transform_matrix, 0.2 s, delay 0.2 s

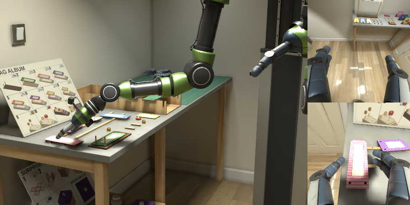R 570 -525 51, 31 -70 -64, -85 -51 14, 66, tips 0 -42 146, 12 41 147, -12 41 147. L 490 418 395, 76 31 -57, 38 -92 1, 126, tips 0 75 145, 12 -74 147, -12 -74 147. Base. Camera 1221 942 547, -57 -78 -24, -81 59 0
right matrix: 0.427 -0.849 0.311 0.570 -0.500 -0.508 -0.702 -0.525 0.754 0.144 -0.641 0.051; gripper: 0.066; thumb: 0.000 -0.042 0.146; index: 0.012 0.041 0.147; middle: -0.012 0.041 0.147
left matrix: 0.520 0.382 0.764 0.490 0.227 -0.924 0.308 0.418 0.824 0.013 -0.567 0.395; gripper: 0.126; thumb: 0.000 0.075 0.145; index: 0.012 -0.074 0.147; middle: -0.012 -0.074 0.147
base: 0.000 0.000 0.000

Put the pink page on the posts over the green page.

right matrix: 0.428 -0.845 0.320 0.572 -0.501 -0.517 -0.694 -0.531 0.752 0.137 -0.645 0.027; middle: -0.012 0.041 0.146
left matrix: 0.520 0.382 0.764 0.489 0.227 -0.924 0.308 0.419 0.824 0.013 -0.567 0.395
